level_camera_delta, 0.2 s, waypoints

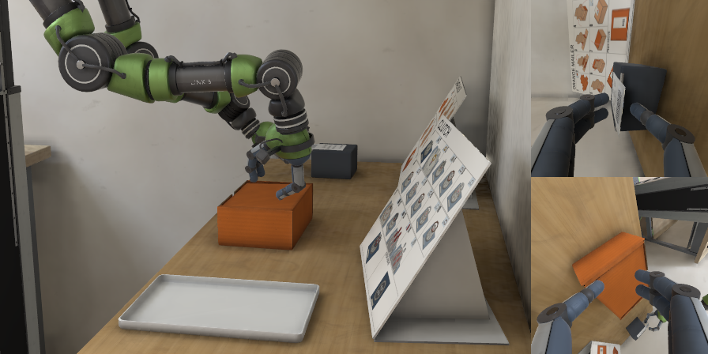R 5 350 1443, -31 79 53, -73 -56 39, 42, tips 0 -30 145, 12 29 146, -12 29 146. L 107 409 2116, 96 17 -24, -16 99 4, 29, tips 0 24 146, 12 -23 147, -12 -23 146. Base. Camera 1367, 0 23 97, 100 1 0

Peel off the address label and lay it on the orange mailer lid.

R500500501500500500499t500500500i500500501m500500501 L500500501500500500501t500500500i500500500m500500500 B500500500
